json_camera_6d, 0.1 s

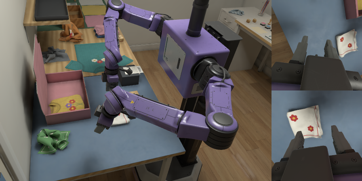R -131 13 1169, -12 82 55, -30 -56 77, 67. L -146 141 929, -41 53 74, 19 -75 64, 42. Base. Camera 896, 7 -76 -64
{"right": {"position": [-0.131, 0.013, 1.169], "rotation": [-0.946, 0.072, -0.315, -0.300, -0.562, 0.771], "gripper": 0.067}, "left": {"position": [-0.146, 0.141, 0.929], "rotation": [-0.894, -0.402, -0.200, 0.193, -0.746, 0.637], "gripper": 0.042}, "base": [0.000, 0.000, 0.000]}

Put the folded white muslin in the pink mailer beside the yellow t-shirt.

{"right": {"position": [-0.117, 0.055, 1.135], "rotation": [-0.950, 0.101, -0.297, -0.294, -0.611, 0.735], "gripper": 0.067}, "left": {"position": [-0.157, 0.156, 0.904], "rotation": [-0.869, -0.457, -0.192, 0.260, -0.750, 0.609], "gripper": 0.042}, "base": [0.000, 0.000, 0.000]}
